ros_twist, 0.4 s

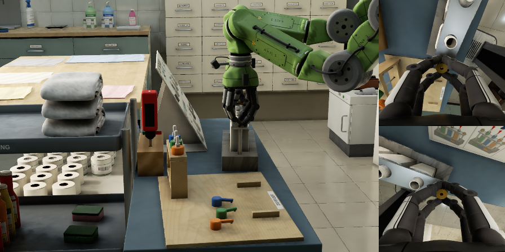R 445 -253 144, 0 0 -100, 41 -91 0, 0, tips 19 -6 147, 18 7 148, -18 7 147, -18 -6 147. L 439 -13 144, 0 0 -100, -95 -31 0, 0, tips 19 6 147, 18 -7 148, -18 -7 147, -18 7 147. Base. Camera 433 1471 519, 9 -96 -26, -100 -9 -1

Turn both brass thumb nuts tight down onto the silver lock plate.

right_twist: {linear: {x: 0.001, y: 0.000, z: 0.000}, angular: {x: 0.00, y: -0.01, z: -0.27}}
right_gripper: {position: 0.001}
right_thumb: {thumb_x: -0.002, thumb_y: 0.016, thumb_z: -0.008}
right_index: {index_x: 0.000, index_y: -0.024, index_z: -0.012}
right_middle: {middle_x: 0.000, middle_y: -0.024, middle_z: -0.013}
right_ring: {ring_x: 0.000, ring_y: 0.024, ring_z: -0.014}
left_twist: {linear: {x: 0.000, y: 0.000, z: 0.000}, angular: {x: 0.00, y: -0.02, z: -0.27}}
left_gripper: {position: 0.000}
left_thumb: {thumb_x: 0.000, thumb_y: -0.039, thumb_z: -0.021}
left_index: {index_x: 0.000, index_y: 0.053, index_z: -0.033}
left_middle: {middle_x: 0.000, middle_y: 0.051, middle_z: -0.032}
left_ring: {ring_x: 0.000, ring_y: -0.051, ring_z: -0.032}
cmd_vel: {linear: {x: 0.000, y: 0.000}, angular: {z: 0.000}}
